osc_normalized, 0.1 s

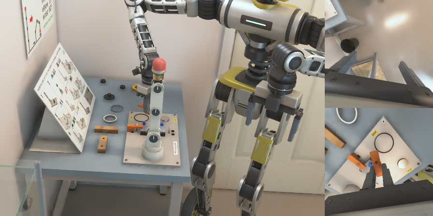R 294 -313 92, 0 0 -100, -100 -2 0, 16. L 528 235 353, 0 0 -100, 0 100 0, 110. Base. Camera 1469 452 936, -74 -44 -51, -55 83 8

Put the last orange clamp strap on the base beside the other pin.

[-0.015, 0.100, 0.000, 0.000, -0.002, 0.116, 0.88, 0.000, 0.000, 0.000, 0.000, 0.000, 0.000, -1.00, 0.000, 0.000, 0.000]
